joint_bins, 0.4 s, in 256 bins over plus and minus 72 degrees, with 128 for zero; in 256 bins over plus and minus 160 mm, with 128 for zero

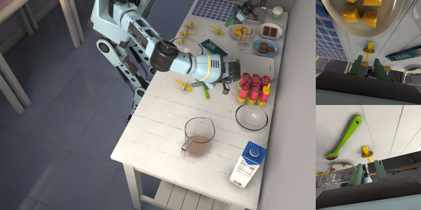R joints 104 37 -99 64 115 -112 35, 457 -302 78, -73 9 -68, -11 -99 0, 36. L joints 106 26 -97 62 110 -107 37, 500 213 84, -60 0 -80, -1 -100 1, 35. Torso joints 421. Base. Camera 614 -1196 1057, -23 56 -79, 93 36 -1

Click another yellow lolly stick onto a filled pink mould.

121 130 128 134 125 135 129 83 128 128 128 128 128 128 128 82 128 128 128 128
